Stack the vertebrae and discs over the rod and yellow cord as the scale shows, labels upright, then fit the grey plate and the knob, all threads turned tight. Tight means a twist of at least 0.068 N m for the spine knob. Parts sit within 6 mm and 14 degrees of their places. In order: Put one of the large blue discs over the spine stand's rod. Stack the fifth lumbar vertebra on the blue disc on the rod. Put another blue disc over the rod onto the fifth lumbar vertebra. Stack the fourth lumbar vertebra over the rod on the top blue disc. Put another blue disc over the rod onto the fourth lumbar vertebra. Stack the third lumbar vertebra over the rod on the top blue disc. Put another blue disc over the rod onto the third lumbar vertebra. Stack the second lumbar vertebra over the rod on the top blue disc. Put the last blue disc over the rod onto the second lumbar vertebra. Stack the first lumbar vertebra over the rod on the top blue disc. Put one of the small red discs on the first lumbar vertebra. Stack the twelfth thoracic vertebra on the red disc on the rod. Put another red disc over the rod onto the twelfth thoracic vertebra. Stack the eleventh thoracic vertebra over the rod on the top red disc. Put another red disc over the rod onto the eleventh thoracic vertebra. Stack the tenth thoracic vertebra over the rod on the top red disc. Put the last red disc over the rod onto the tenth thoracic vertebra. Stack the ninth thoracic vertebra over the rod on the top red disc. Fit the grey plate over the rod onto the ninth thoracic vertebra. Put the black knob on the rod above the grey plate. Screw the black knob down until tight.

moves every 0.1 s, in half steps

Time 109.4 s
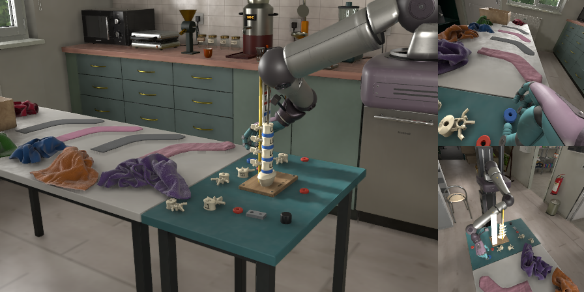C518 R526631623468589468430500571027t516518607i516576608m507543574r490540566l478539560e536550547

hold
R501498499
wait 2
R496512504e503496511
R493526510e509492525
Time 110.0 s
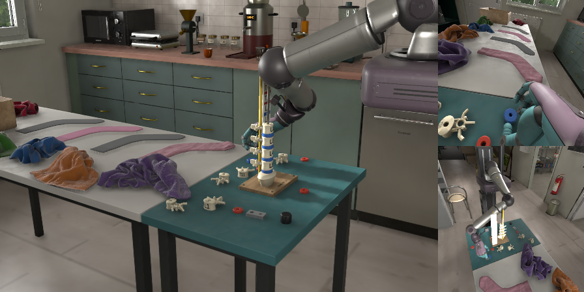C518 R525632623468589468430500571027t516518607i516576608m507543574r490540566l479539560e536550547

R492540511e513496527
R496544510t500505500i500495500e516498529
R497540506e516504521
R500530503i500495500
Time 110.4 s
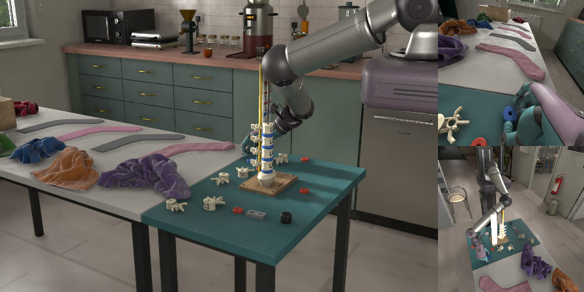C518 R524639625468589468430500571021t517522607i517572608m507543574r490540566l478539560e539549552

R500518500i500495500
Ri500495500
Rt501501500i501495500
Rt501504500i501495500
Rt500501499i500499499
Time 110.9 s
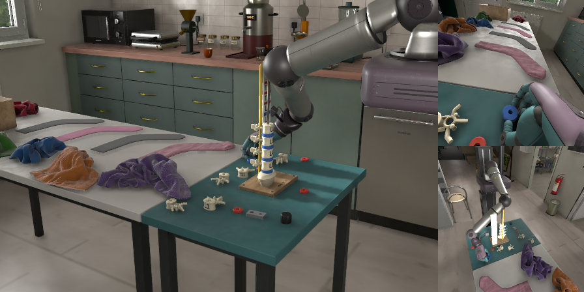C518 R524641625468589468430500571017t517523607i518566608m507543574r490540566l479539560e540550553

Rt499504498i500497498m500500498r500500498l500500498
Rt500506498i501494497m500500497r500500497l501500497
Rt500504499i501496498m500500497
Rt500501499i501497499m500500497r500500497l501501497
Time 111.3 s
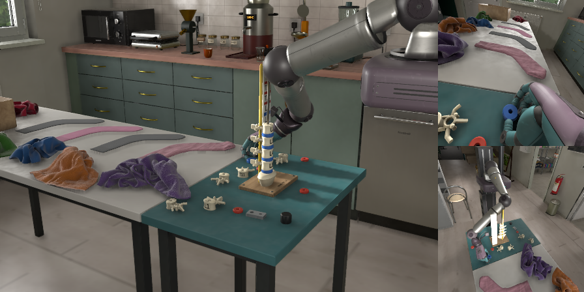C518 R524641625468589468430500571016t517525607i517567608m507543571r490540563l479539557e540550552

Rm500500497r500500497
Ri500497499m500500497l500500498
Rm500500497r500501498l500501498
R501496499
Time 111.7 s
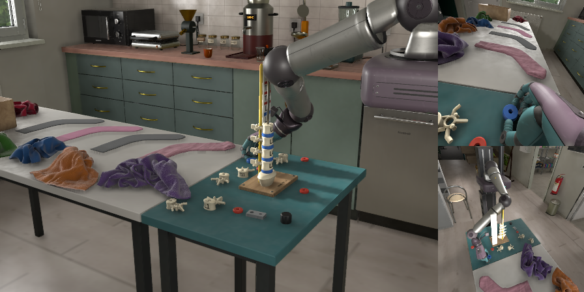C518 R524641625468589468430500571016t517524606i517567608m507543567r490541560l479540554e540550552

R501492499
R503490500
R507488501501504501500
R524482507500514503500
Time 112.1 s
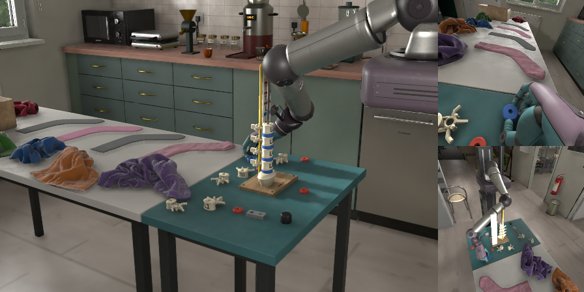C518 R525639625467589469431500572016t517524606i517567608m507543567r490541560l479541554e539550552

R548472513500530506500
R571462519502548507500
R589456520502564510500e479466493
R595452517502572510500e471458483
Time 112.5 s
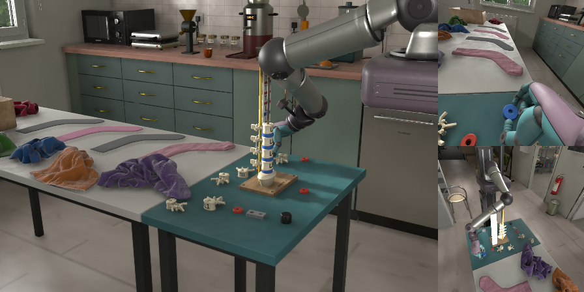C518 R535633628456588480453497588016t517524606i517567608m507543567r490541560l479541554e537545552

R598450511503578508500m500501499r499501499l500500499e470452482
R592446503502580507500t499502499i501495498m500501498r499501498e466440478
R588442496502582507500t499503499l500501498e463432472
R580436489503582506500i501494498m500501498r500501498e461424465
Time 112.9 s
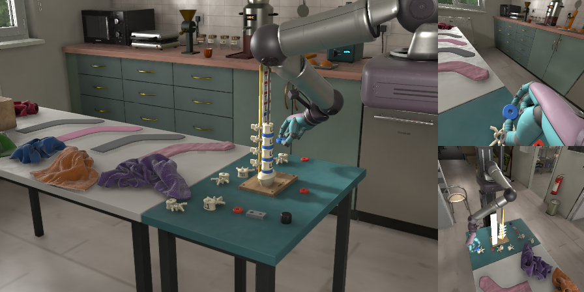C518 R550624630448585503497494600016t517525606i517567608m507544565r490542558l478541552e531536549

R575432483501580504500t500504498i501493497r500501498e461416460
R566426478501580504500m500501498l500500499
R559422471501580504500t500504498m500500499
R550416462500580503500
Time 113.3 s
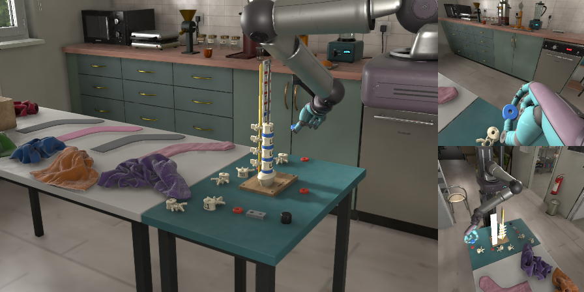C518 R561612628453584527541494591016t517525607i517567608m507545563r490543556l478542551e525522542

R543410455500578503500e472378423
R535404450499574501500e482378415
R526398444497572503500e490378404
R515392439497568503500
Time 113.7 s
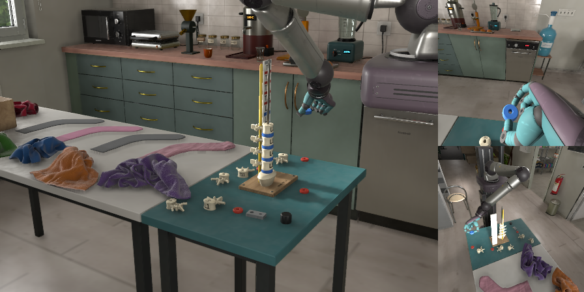C518 R567597620467584544575495566016t517525607i517567608m507545563r490543556l478542551e522502529

R506388433497564503500
R493386427497558503500
R483384422496550504500
R472382420496542504500
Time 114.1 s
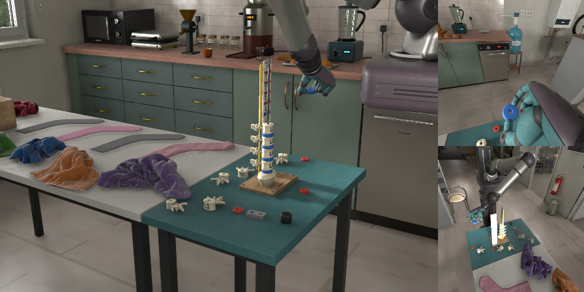C518 R567580610479584551591497542016t517525607i517567608m507545563r490543556l478542551e524483509

R463382417494534503500
R452384417494526503500
R444386417494516503500e572428377
R435390418493504502500
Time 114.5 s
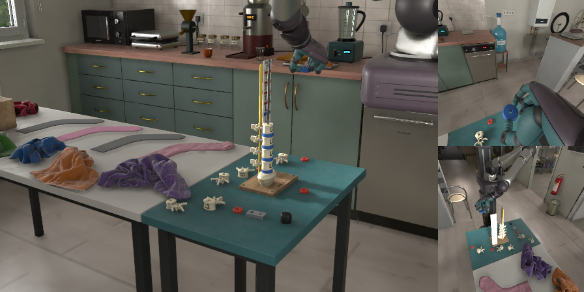C518 R559560594486585550597500525016t517525607i517567608m507545563r490543556l478542551e533471487

R428396419493494502500
R420408422493482499500
R414420428494472497500
R414438436494464497500
